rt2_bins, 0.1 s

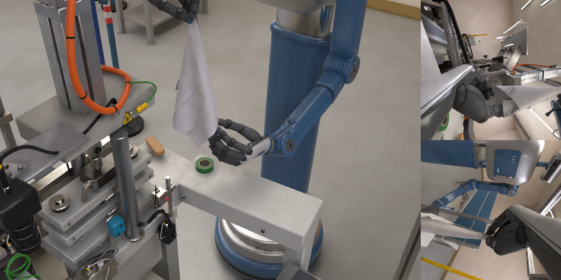R 727 61 542, 12 86 -50, -99 16 4, 0, tips 22 67 173, 31 81 179, 6 66 175, -18 70 173, -39 73 155. L 682 136 173, 38 -75 54, -91 -42 5, 25, tips 21 -43 177, 30 -90 178, 6 -90 178, -18 -90 173, -39 -92 155. Camera 1650 828 1087, -62 -47 -63, -60 80 -1

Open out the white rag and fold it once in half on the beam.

0 128 128 128 128 128 128 255 128 128 128 128 128 128 128 128 128 128 128 128 128 128 128 131 122 132 126 130 124 209 128 128 128 128 128 128 128 128 128 128 128 128 128 128 128
